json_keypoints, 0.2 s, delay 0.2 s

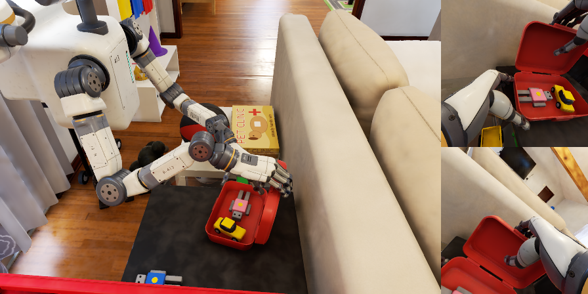R 548 -272 813, 44 -5 -90, 89 -10 45, 53, tips 15 13 125, 21 81 126, 4 81 126, -13 81 121, -27 83 109. L 470 -153 693, -5 -76 -64, -100 6 0, 96, tips 15 12 123, 21 -106 124, 4 -106 125, -13 -107 122, -28 -104 102. Camera 459 -806 1387, -7 77 -64, 100 8 -1
{"right": {"points": [495.1, -266.9, 920.4, 515.9, -268.8, 796.8, 580.6, -276.0, 829.2], "thumb": [14.5, 13.0, 124.8], "index": [21.1, 81.0, 125.9], "middle": [3.7, 80.6, 125.6], "ring": [-12.8, 80.6, 121.5], "little": [-27.5, 83.0, 109.3]}, "left": {"points": [475.7, -61.8, 770.4, 411.8, -149.8, 693.4, 527.6, -157.0, 692.9], "thumb": [15.1, 12.0, 123.1], "index": [20.7, -105.9, 124.1], "middle": [4.0, -106.2, 125.3], "ring": [-12.5, -106.9, 121.5], "little": [-28.2, -104.4, 102.2]}}

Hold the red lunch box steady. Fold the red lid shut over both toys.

{"right": {"points": [421.4, -261.2, 908.5, 466.5, -263.0, 791.5, 523.5, -265.6, 835.9], "thumb": [14.6, 13.1, 124.8], "index": [21.1, 80.0, 124.9], "middle": [3.7, 80.6, 125.8], "ring": [-12.8, 80.8, 121.5], "little": [-28.0, 82.5, 109.4]}, "left": {"points": [476.6, -62.9, 770.3, 412.7, -150.9, 693.2, 528.5, -158.1, 692.7], "thumb": [15.0, 11.9, 123.1], "index": [21.1, -105.6, 124.2]}}
